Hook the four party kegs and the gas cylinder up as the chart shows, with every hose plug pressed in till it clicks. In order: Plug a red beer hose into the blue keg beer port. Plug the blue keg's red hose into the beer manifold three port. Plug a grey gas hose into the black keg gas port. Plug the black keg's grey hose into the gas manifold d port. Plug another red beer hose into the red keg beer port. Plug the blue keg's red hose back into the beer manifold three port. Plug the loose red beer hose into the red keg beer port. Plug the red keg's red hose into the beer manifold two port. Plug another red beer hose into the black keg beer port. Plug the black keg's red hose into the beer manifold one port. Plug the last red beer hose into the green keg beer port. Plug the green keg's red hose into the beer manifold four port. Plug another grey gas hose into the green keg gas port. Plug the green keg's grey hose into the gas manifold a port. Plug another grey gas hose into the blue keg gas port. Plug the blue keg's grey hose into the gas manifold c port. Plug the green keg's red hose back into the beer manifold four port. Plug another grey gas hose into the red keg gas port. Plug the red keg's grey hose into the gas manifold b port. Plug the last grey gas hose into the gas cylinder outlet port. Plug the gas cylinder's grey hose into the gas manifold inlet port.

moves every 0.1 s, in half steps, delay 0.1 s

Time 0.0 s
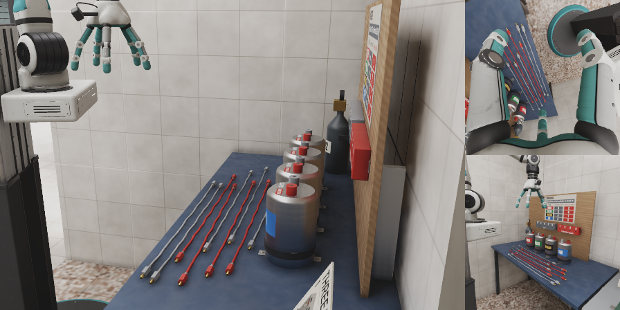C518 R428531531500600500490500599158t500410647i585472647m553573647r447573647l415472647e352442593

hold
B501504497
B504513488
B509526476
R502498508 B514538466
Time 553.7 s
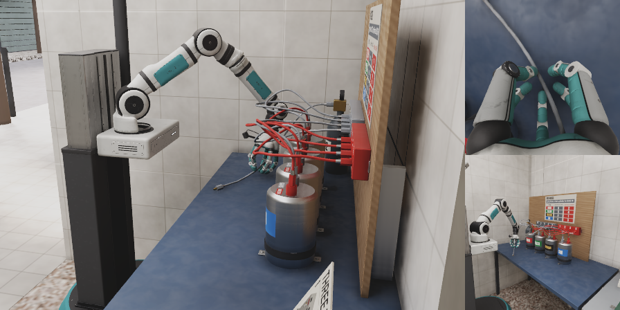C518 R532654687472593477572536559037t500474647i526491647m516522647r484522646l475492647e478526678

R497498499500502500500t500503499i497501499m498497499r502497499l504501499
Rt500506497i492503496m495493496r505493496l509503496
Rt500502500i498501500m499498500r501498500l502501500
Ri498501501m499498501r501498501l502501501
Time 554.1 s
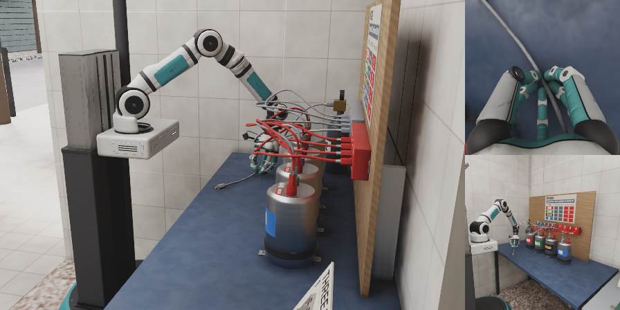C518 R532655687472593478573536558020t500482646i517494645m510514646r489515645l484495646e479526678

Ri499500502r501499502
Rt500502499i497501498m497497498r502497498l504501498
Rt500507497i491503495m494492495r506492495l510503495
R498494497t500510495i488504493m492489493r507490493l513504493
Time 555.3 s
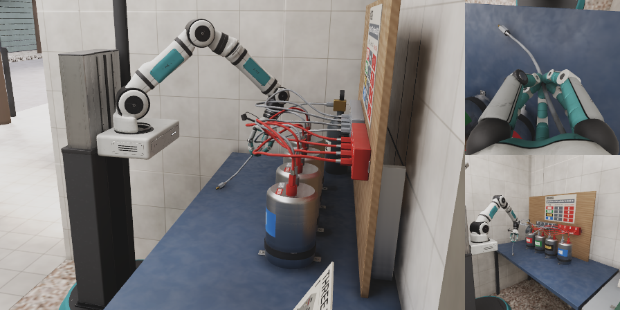C518 R525634686461590479578544544007t500488646i512496645m506510645r494509644l491497644e471516675

R424490517496516509500t500501500m500499500l500500501
R430496504497512506500t500501500
R436500494499510505500t500497500i503499501m502502501r498502501l495499502
R437500488499508505500m502503501l495498501
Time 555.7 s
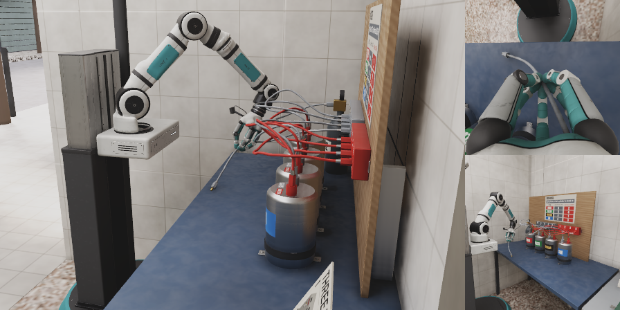C518 R509630689453586482580550533009t500487646i512496645m507510646r493510645l490497646e464510675

R438500485499508505500t500498500l495498501
R438498485500506504500m501501500l498499500
R438498485499506503500r500500501l500501500
R438498485498508504500l501500500
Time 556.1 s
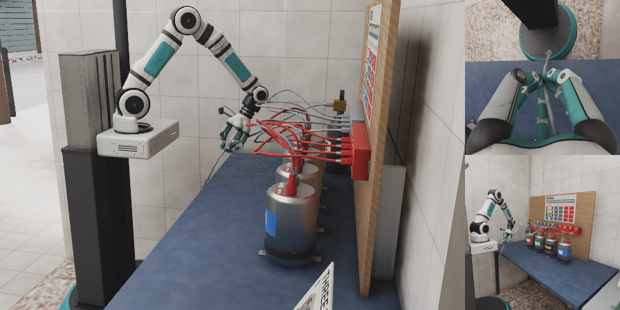C518 R496630687449585484580553528015t500485646i514495646m509513647r491512646l485495647e459506673

R435500485498508504500m500498500
R435500485499506505500
R436500486499506505500m499498499
R441498486498508504500r502499499
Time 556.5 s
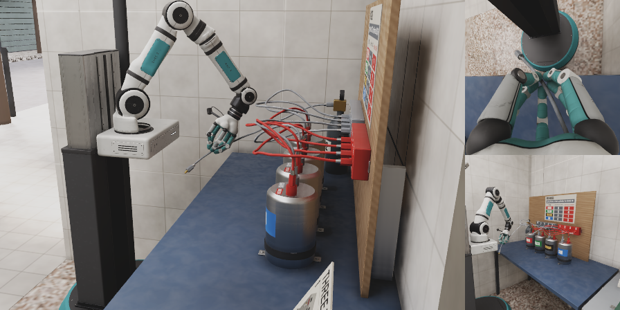C518 R482630684446583486580556523016t500485647i514495646m510513647r490513647l485495647e452501671

R440498484498508504500
R440500484499506505500m499499500
R456500489499504503500r501498499
R476498495m499500500
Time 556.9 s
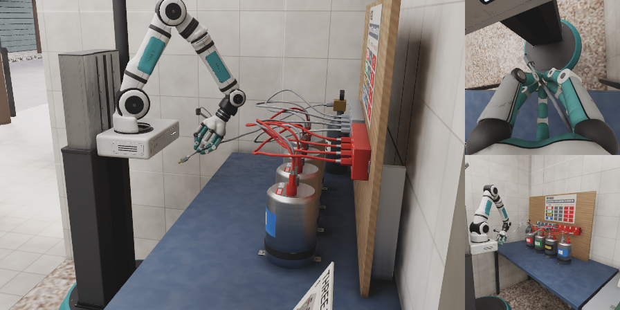C518 R469630681443581487579558518015t500485647i514495646m509512646r492513647l486495647e446498669

R489498497
hold
Rr500499499
hold
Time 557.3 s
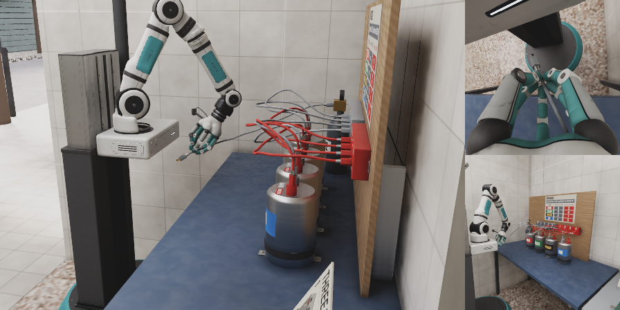C518 R466630680443581488579558517014t500485647i514495646m509512647r492512647l486495647e445497668

hold
hold
hold
R497500499
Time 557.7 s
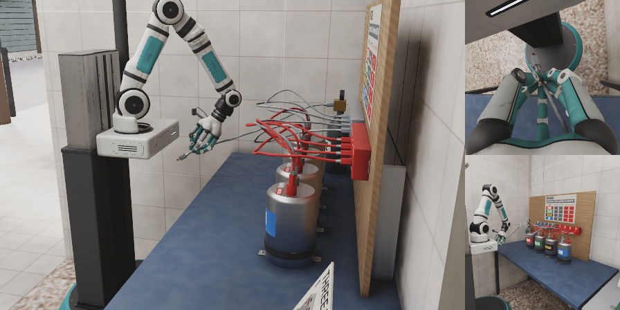C518 R466630680443581488579559517013t500485647i514495646m509512647r492511646l486495647e445497668

Rr500500501
hold
hold
hold
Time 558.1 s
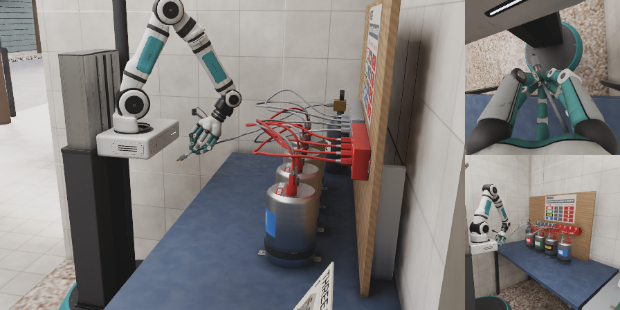C518 R466630680443581488579559517014t500485647i514495646m509512647r491512647l486495647e445498668

hold
hold
hold
R483498494t500499500i501500500m501501500r499502500l499500500
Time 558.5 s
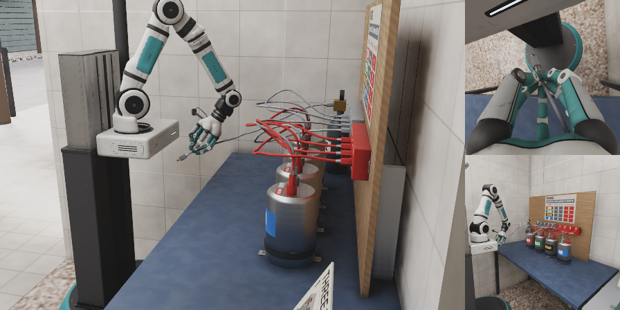C518 R466630680443581488579559517014t500485647i514495646m509512647r491512647l486495647e445498668

R467498491m502501500
R462498490m502501500
R464500491t500499500r499501500l499500500
R473500493
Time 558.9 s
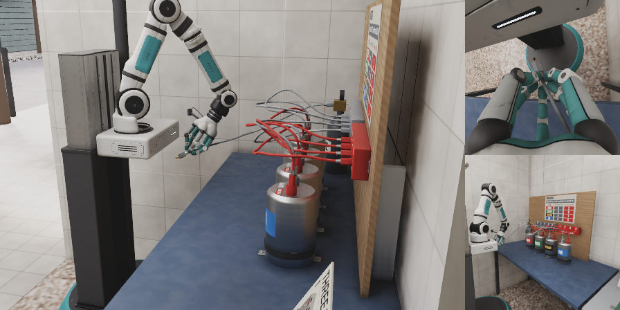C518 R461630679443581488579559517017t500484647i515495646m510513647r490514647l485495647e442496668

R482498497
Rm499500500
R496500498r500499499
hold
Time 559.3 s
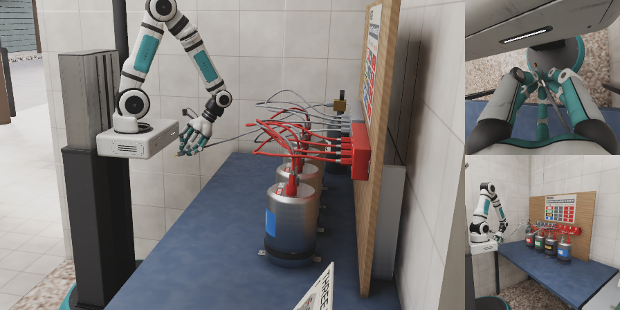C518 R457630678443581488579558517019t500483647i515495647m511514647r490514647l484495647e439495667

Rr501499499
R499498498m498499499
hold
hold
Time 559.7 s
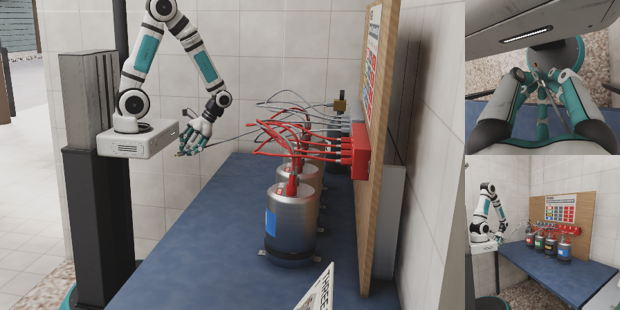C518 R457631678443581488579559517019t500483647i515495647m511514647r489514647l484495647e439495667

Rm498498499
Rm499499499l501500500
R495500499t500504500i496501500r501500500l504501500
R489502497t500505500i495501500m500501500l505502500
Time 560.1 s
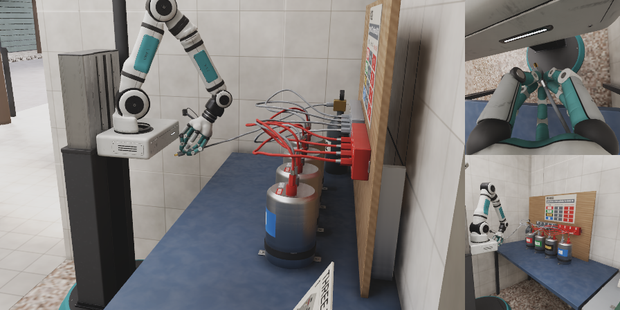C518 R457630678443581488579559517018t500483647i515495647m510514647r489514647l484495647e439495667

R489502497t500505500m500501500l505502500
R494500497t500505500i495502500l506502500
Rt500505500i500500499r500500499l501500499
Rt500506500
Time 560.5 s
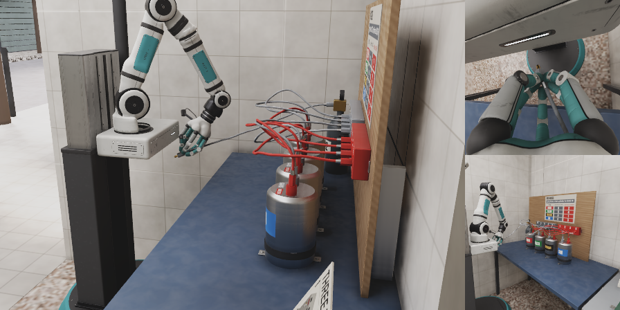C518 R456631678443581488579558517016t500488647i512497647m511515647r490515647l488497648e439495667

Rt500506500i500499499r500499500
Rt500504497i492501497m497495497r503495497l508501496
Rt500508493i486503493m493489493r508489493l515504492
Rt500509493i484504492m492488493r509488493l517504492
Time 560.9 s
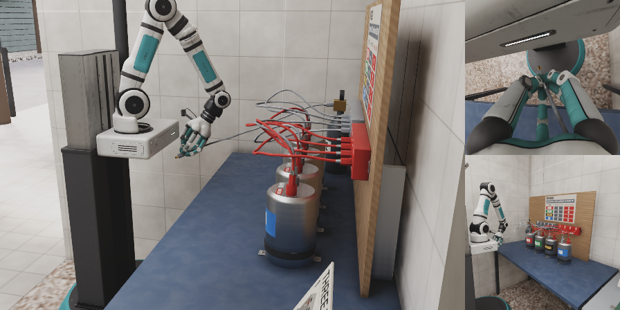C518 R456631678443581488579559517015t500492648i512497647m511516647r489515647l488498647e439495667

hold
Rl515503492
R506488499504494495500m491490493r508490493l516503491
R518470499508480486500i486504491
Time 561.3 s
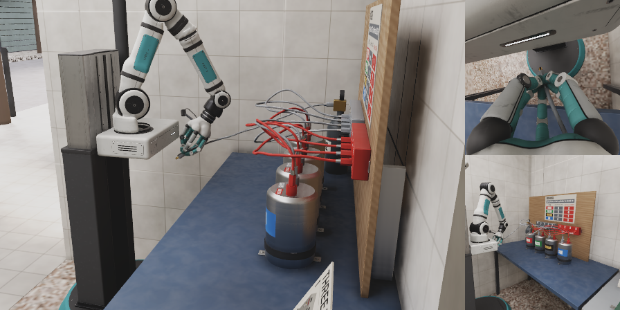C518 R456631678443581488579559517011t500493646i510497647m511513646r490512646l490498647e439495667

R530454499509468476500t500509494i485504490m491489492l516503490
R538442498511460471500r509489492l517504490
R544436500511454471500i484504490
R544436500509452472500m490489492l517504489
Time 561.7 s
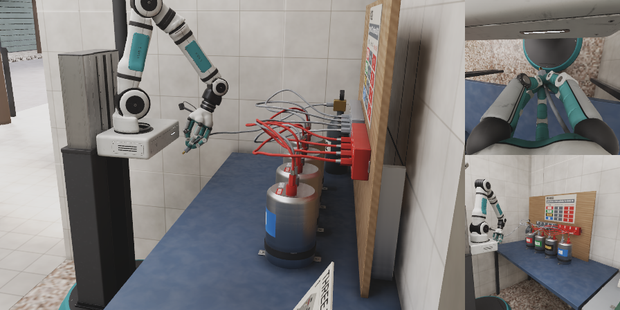C518 R463622678460590483581544539010t500493646i510498647m511513646r490512646l490498647e424491662

R546436499506450471500t500510494
R547434498503448473500i483504489m490488491r510488491l518504489
R551432500498448478500
R557432502493446481500t500511493i482505488m489487490l519504488
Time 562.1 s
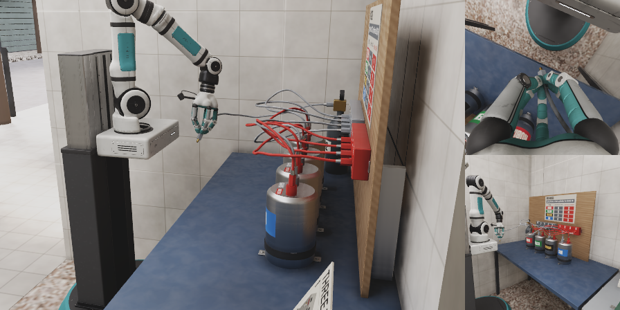C518 R474608677488597477567525570010t500493645i510498647m511513646r490512646l490499647e406490655

R561430501486446485500i481505488r511487490l520504487
R564428499483448487500
R569424499480448489500
R571422498477448488500m488487490
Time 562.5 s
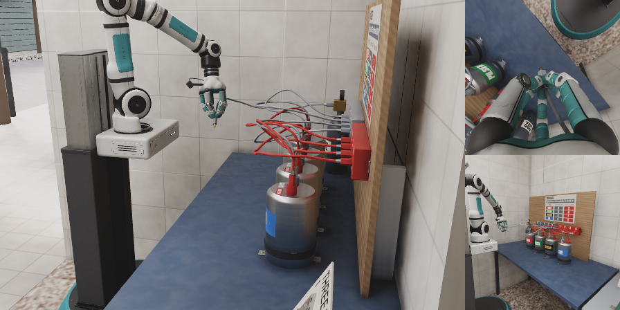C518 R488593678511594469537526589010t500493645i510498647m511513646r490512646l490499647e401490652

R573424499476448486500
R576424495475450485500
R579428493475450485500
R581434492474452483500
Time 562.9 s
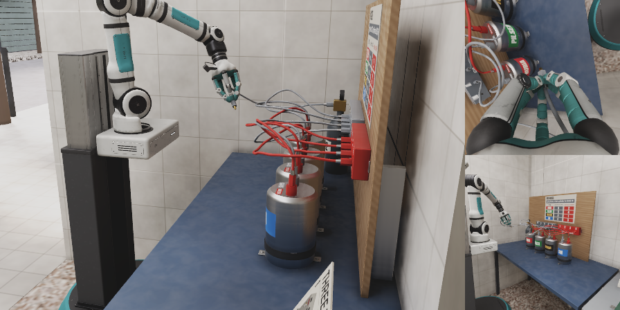C518 R505575677533586461503541591010t500493645i510498647m511513646r490512646l490499647e401490651

R584444490470454488500
R591456488462458495500
R600468488458462499500
R605480489454466504500
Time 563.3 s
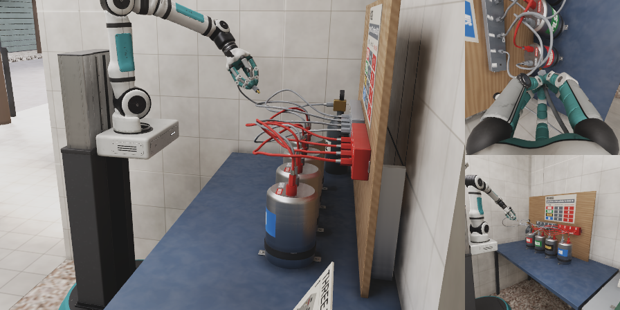C518 R525562676553573457477561575010t500493645i510498647m511513646r490512646l490499647e406490654

R604490488451468508500
R604500488452470510500
R602506484452472512500
R600512485451472515500
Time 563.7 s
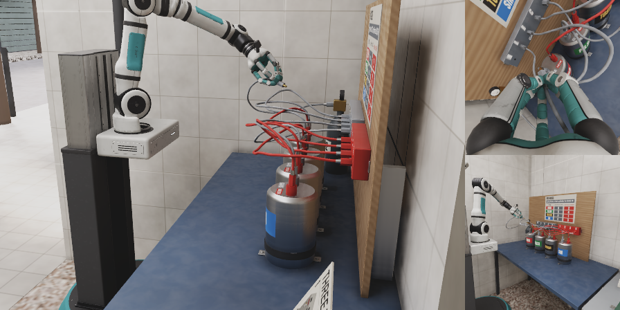C518 R549559673561559448457580541010t500493645i510498647m511513646r490512646l490499647e423491663

R600518485451474515500
R600522485451474515500
R596530485452474517500
R593538485453476518500
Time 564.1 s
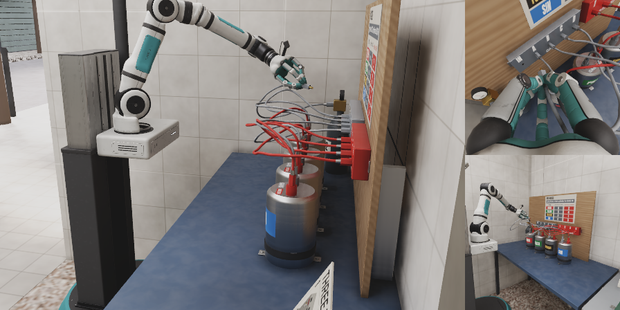C518 R572562670566546441442582499010t500493645i510498647m511512646r490512646l490499647e442497670

R586552484451476519500
R577570485453478523500
R562580487459482522500
R544582488467486519500
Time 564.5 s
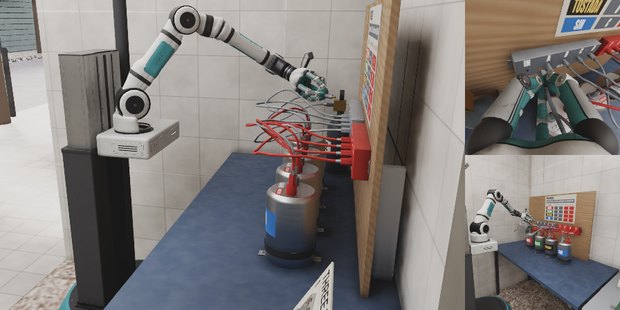C518 R591573667570535438433564461010t500493645i510498647m511513646r490512646l490498647e461507675

R526566489479490515500
R512542493489494509500
R502520496
hold
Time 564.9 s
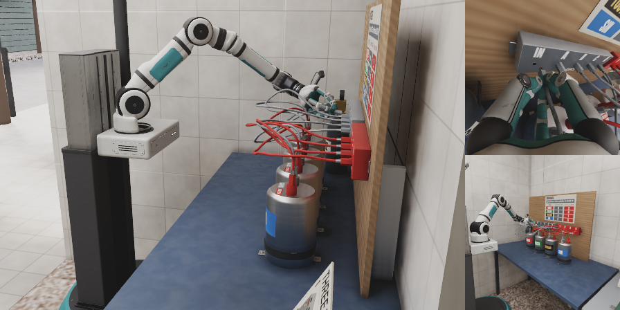C518 R599587666571532437430547446010t500493645i510498647m511513646r490512646l490498647e470516677

R498500497
hold
hold
hold
